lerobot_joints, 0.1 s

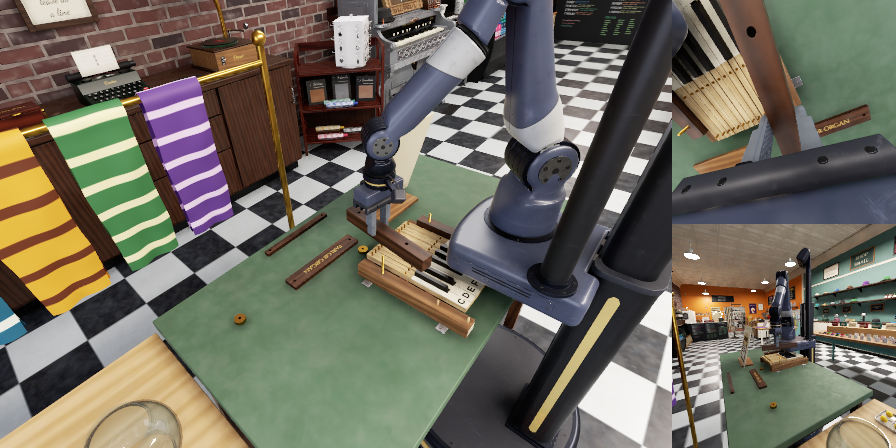R joints -47 26 110 -1 43 -124, 299 251 182, 1 0 -100, 15 99 0, 29. Torso joints 575. Base. Camera -102 782 712, 56 -55 -61, -73 -68 -6
{"j1.pos": -46.6, "j2.pos": 26.3, "j3.pos": 110.1, "j4.pos": -0.5, "j5.pos": 43.2, "j6.pos": -124.3, "grip.pos": 27, "t1.pos": 575.4, "forward.pos": 0.0, "left.pos": 0.0, "turn_left.pos": 0.0}

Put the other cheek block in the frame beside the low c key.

{"j1.pos": -54.4, "j2.pos": 23.3, "j3.pos": 116.2, "j4.pos": 0.2, "j5.pos": 40.5, "j6.pos": -122.9, "grip.pos": 16, "t1.pos": 575.3, "forward.pos": -0.2, "left.pos": -0.1, "turn_left.pos": 0.0}
